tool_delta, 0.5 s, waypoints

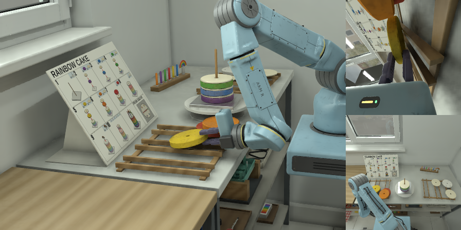R 65 529 1357, -88 22 42, 20 98 -8, 18. Base. Camera 570, -2 31 95, 100 5 0

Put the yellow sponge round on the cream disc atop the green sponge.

R500488496501500500499 B500500500
